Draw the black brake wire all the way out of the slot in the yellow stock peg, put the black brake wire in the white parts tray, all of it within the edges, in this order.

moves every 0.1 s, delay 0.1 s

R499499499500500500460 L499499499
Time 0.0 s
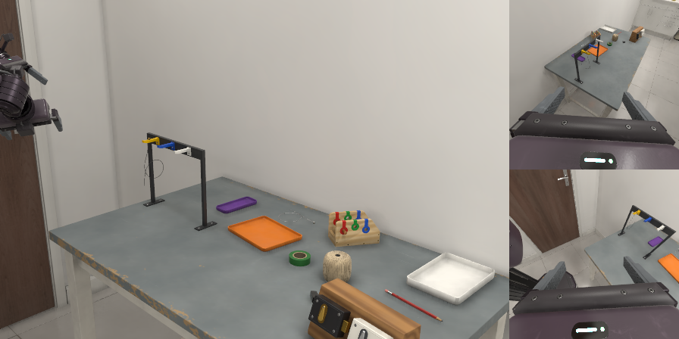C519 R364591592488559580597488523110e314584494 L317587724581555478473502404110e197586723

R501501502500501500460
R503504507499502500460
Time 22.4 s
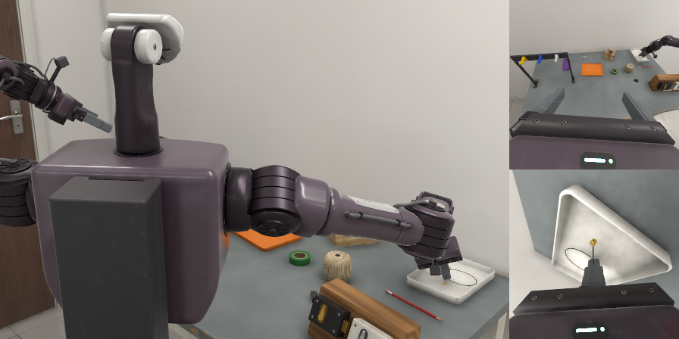C519 R628689588544583536410538523000e578611492 L406587595571555544552502414110e324586507

hold
hold
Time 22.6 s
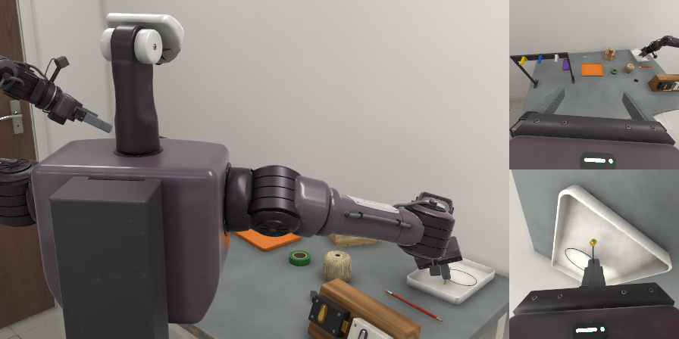C519 R628690588543582536410537523000e578611492 L406587596571555544552502414110e324586507

hold
hold
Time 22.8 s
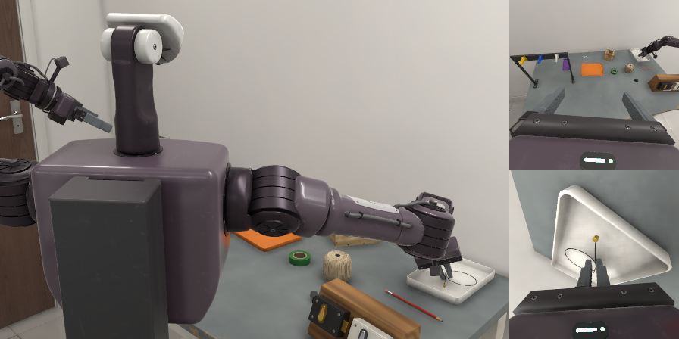C519 R628689588543582536410537523014e578611492 L406587595571555544552502414110e324586507

hold
R500497498
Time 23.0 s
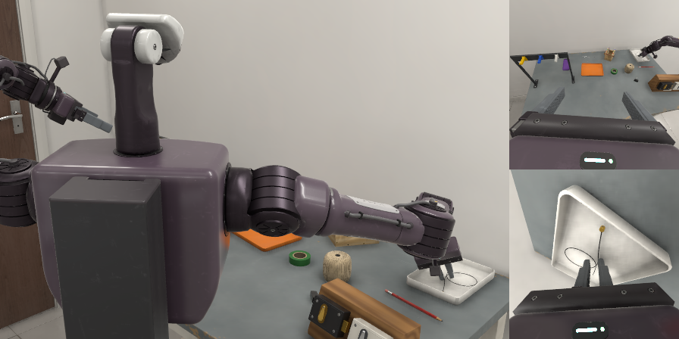C519 R628689588543582536410537523014e578611492 L406587596571555544552502414110e324586507

R499495498
R498490498
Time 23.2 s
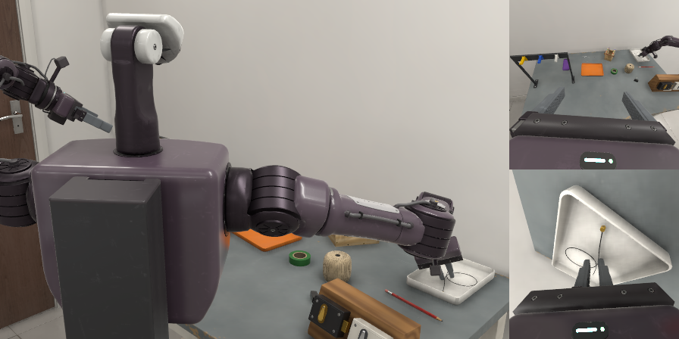C519 R628689588543582536410537523014e579611491 L406587596571555544552502414110e324586507

R497485497
R495478496500500499511
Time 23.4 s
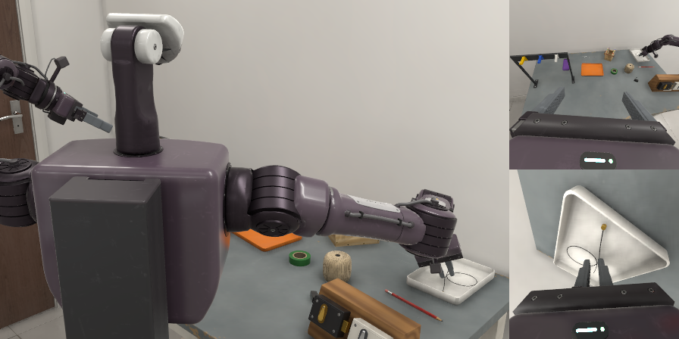C519 R628687587544582536410537523014e579610491 L406587596571555544552502414110e324586507

R492472493
R489467490500500500526
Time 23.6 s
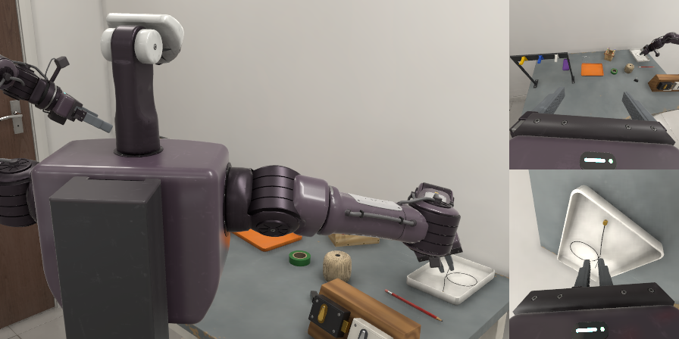C519 R627682587544582536410538523014e580608489 L406587596571555544552502414110e324586507

R486465488
R486467487500500500528
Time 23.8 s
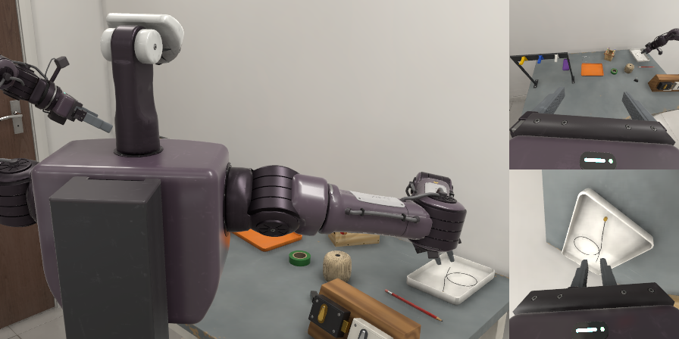C519 R623672584544582536410538523037e582603484 L406587595571555544552502414110e324586507

R487470489
R490477491500500501505
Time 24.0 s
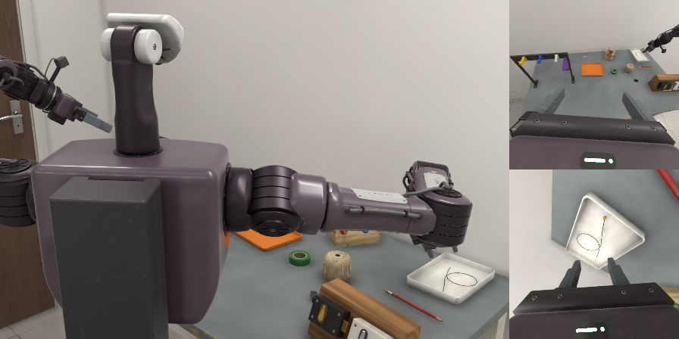C519 R621667582544582536411538523050e582601483 L406587595571555544552502414110e324586507

R493485494
R496491496
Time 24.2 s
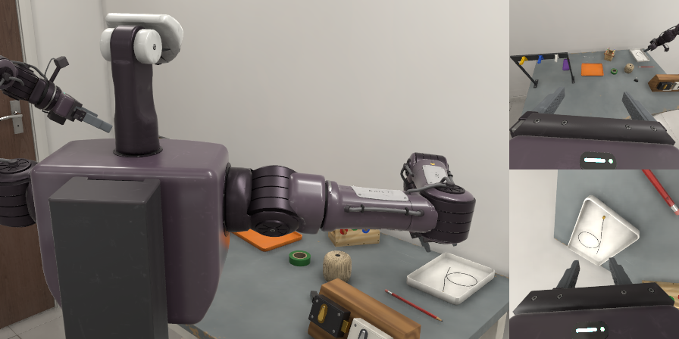C519 R619663580544582537410538523055e583598481 L406587595571555544552502414110e324586507

hold
hold
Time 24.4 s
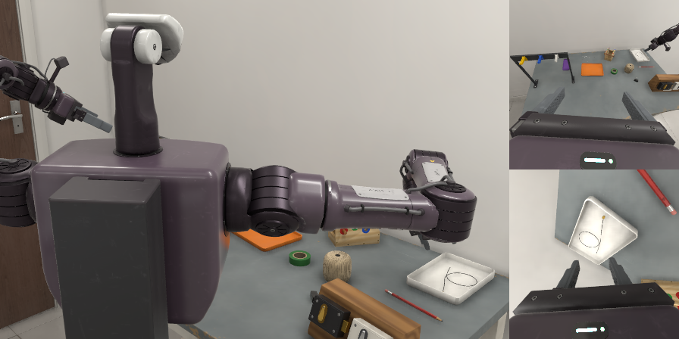C519 R618662580544582536410537523055e583597480 L406587596571555544552502414110e324586507

hold
hold
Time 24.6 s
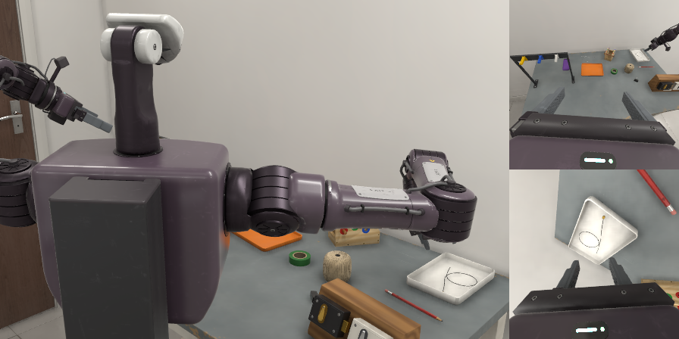C519 R618662580544582536410537523055e583597480 L406587596571555544552502414110e324586507

R499499499
hold
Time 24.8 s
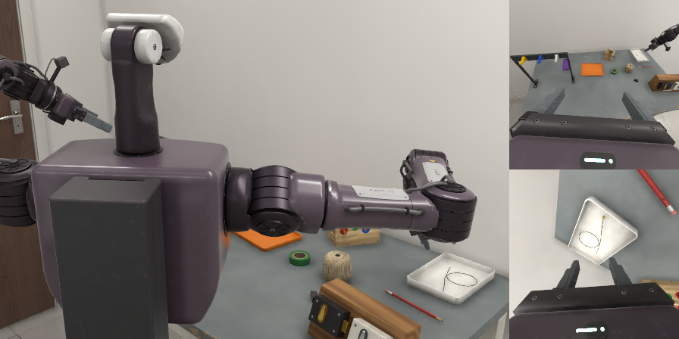C519 R618662580544582536410537523055e583597480 L406587595571555544552502414110e324586507

hold
hold
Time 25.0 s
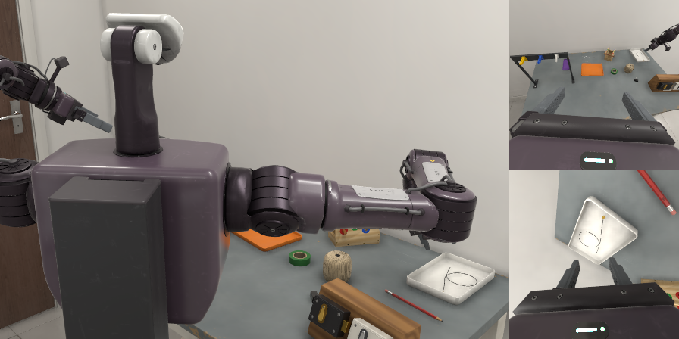C519 R618662580544582536410537523055e583597480 L406587595571555544552502414110e324586507

hold
